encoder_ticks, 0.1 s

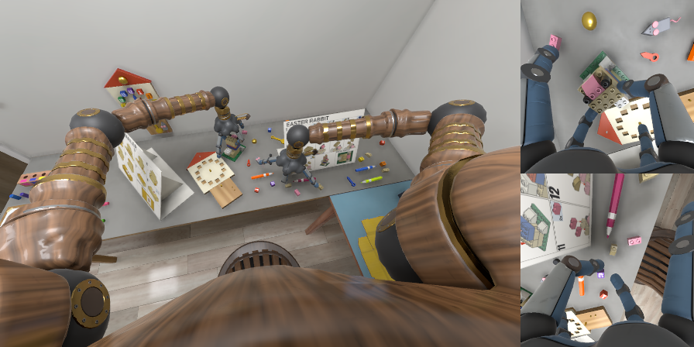R joints 57 81 -118 127 65 -74 -68, 486 -220 104, 0 0 -100, -81 59 0, 24, tips 0 -21 179, 144 0 160, 0 22 179, -146 0 158. L joints 21 78 -104 76 81 -72 109, 755 33 106, 3 -3 -100, -64 -77 1, 56, tips 0 37 177, 116 0 177, 0 -38 176, -116 0 177. Torso joints 391. Base. Camera 99 -14 858, 49 -9 -87, -18 -98 0
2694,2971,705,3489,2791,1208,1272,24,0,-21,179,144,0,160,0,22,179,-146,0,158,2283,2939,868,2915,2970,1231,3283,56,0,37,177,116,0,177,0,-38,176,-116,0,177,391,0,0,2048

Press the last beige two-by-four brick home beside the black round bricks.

2693,2972,707,3488,2795,1208,1270,24,0,-21,179,147,0,156,0,22,179,-145,0,158,2278,2930,862,2903,2965,1237,3279,42,0,12,164,115,0,177,0,-1,157,-116,0,177,389,0,0,2048
